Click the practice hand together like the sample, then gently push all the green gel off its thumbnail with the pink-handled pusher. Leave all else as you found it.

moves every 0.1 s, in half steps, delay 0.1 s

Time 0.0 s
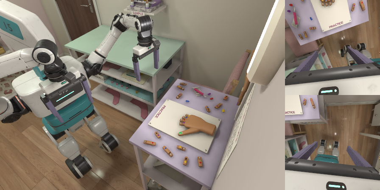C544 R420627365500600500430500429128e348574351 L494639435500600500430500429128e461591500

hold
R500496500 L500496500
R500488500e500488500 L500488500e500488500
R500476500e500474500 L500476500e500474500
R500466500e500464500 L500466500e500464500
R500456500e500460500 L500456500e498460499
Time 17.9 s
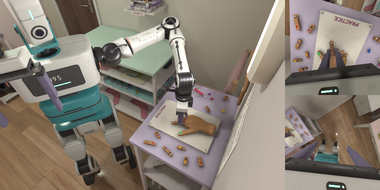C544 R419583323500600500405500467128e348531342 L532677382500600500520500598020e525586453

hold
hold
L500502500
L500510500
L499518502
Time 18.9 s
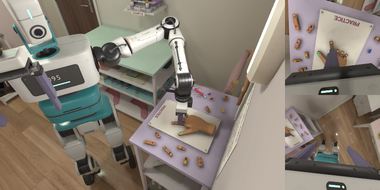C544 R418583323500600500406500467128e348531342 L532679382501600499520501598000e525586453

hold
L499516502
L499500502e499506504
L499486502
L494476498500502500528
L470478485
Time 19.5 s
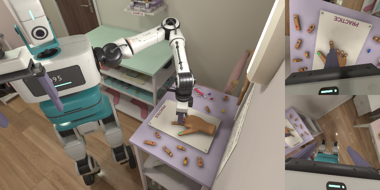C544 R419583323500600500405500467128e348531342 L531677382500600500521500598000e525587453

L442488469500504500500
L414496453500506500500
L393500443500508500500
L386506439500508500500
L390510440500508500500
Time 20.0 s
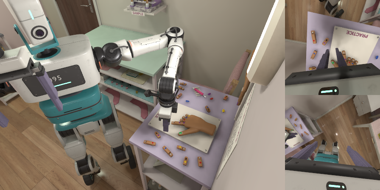C544 R419583323500600500405500467128e348531342 L510674371500600500526500597028e529594445

L404514449499506502500
L422518459499504502500e501556419
L445518472500504500500e498540441
L466512481
L485508493
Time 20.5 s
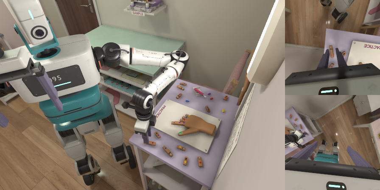C544 R419583323500600500406500467128e348531342 L488679360501600500531500595028e531614421

hold
hold
hold
L498518499499502502500
L498532499
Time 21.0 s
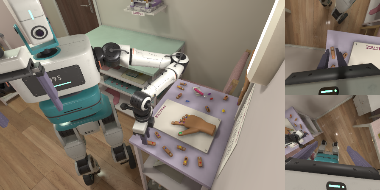C544 R419583323500600500405500467128e348531342 L488679359500600500531500595028e531615421

L500528500
L500516500500502500472
L500508500
hold
hold
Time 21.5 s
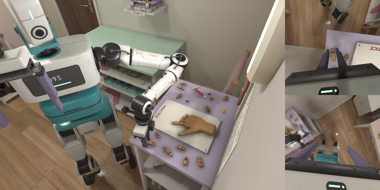C544 R419583323500600500405500467128e348531342 L488685359500600500532500595018e531616421

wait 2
L500498500
L500484500
L505470504
L523464520500502500500
L546466539502506501500
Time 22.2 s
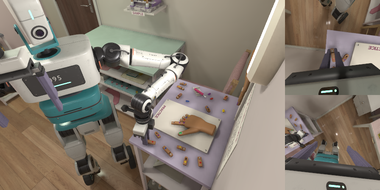C544 R419583323500600500405500467128e348531342 L488680360500600499532501595017e532613424

L573472562502508501500
L593478579500510500500
L600486586500510500500
L600496586500510500500
L591504575501510498500
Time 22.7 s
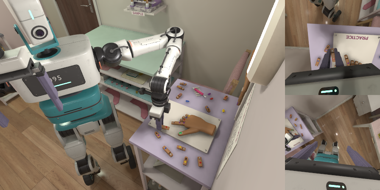C544 R419583323500600500406500467128e348531342 L508675377499600500539501592017e528591448

L574510561501508498500e467452545
L549514542501506498500e481480526
L529514525500504500500
L514510512
hold
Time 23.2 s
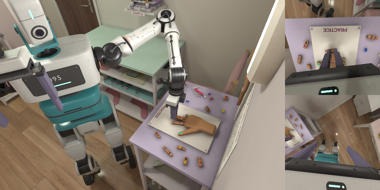C544 R419583323500600500405500467128e348531342 L525677391499600499545501589017e520579460

hold
hold
hold
L497508500501502498500
L496514502500504497500
L499514502
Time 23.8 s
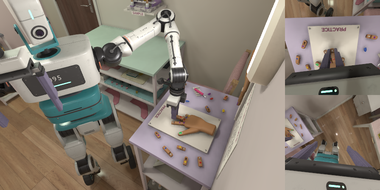C544 R419583323500600500405500467128e348531342 L526678392500600500546500589017e520579460

L503510500
L501510498
L500508500
hold
L500502500
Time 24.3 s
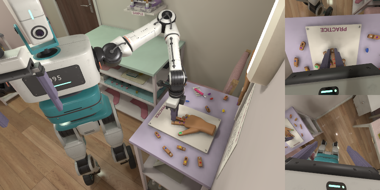C544 R419583323500600500406500467128e348531342 L526681392500600500547500588017e521580459

hold
hold
L500500500502500501510
L500500500502500501504
hold
hold
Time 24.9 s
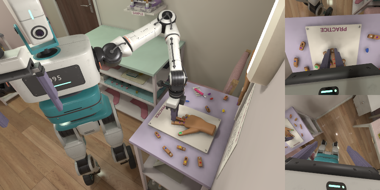C544 R419583323500600500405500467128e348531342 L526682392500600500547500588018e521580459

hold
hold
L500490500
L500472500
L515470492
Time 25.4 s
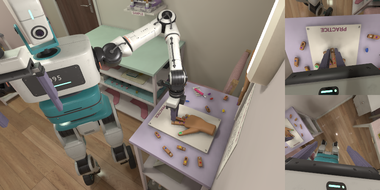C544 R419583323500600500405500467128e348531342 L526680392500600500547500588021e521580459

L544486477500498500500
L548502475
L526504485500498500500
hold
hold
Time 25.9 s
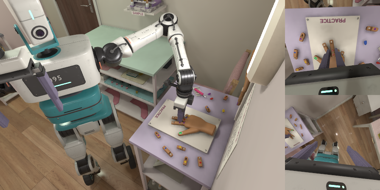C544 R419583323500600500405500467128e348531342 L533677388500600500545500589021e523582457

L499500502498500499479
hold
hold
hold
hold
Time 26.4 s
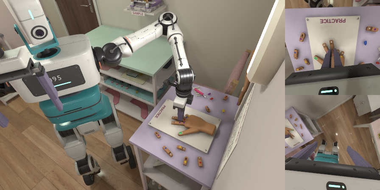C544 R419583323500600500405500467128e348531342 L533677388500600499545500589000e522582457

hold
L502506501
L502514501
L500520500
L501526498
L500532500502500501500
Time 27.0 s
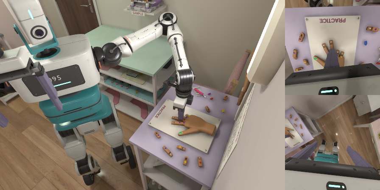C544 R418583323500600500406500467128e348531342 L533678388501600499545500589000e522582457

hold
hold
L500514497
L500500497
L500486497
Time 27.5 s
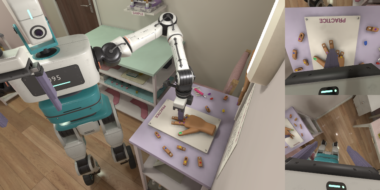C544 R418583323500600500405500467128e348531342 L533679388501600500545500589000e523582456

L500472497498496499527
L497460495498476499500
L493454486500454500500
L489446470500430500500
L484440454500414500500
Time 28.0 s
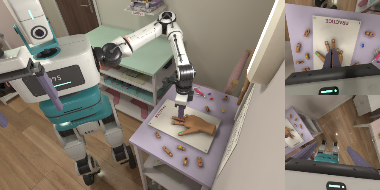C544 R419583323500600500406500467128e348531342 L533670386501600500529500596015e522581458

L477448444499408502500
L474460435499406502500
L473476427500406500500
L471488423500406500500
L471502423500406500500
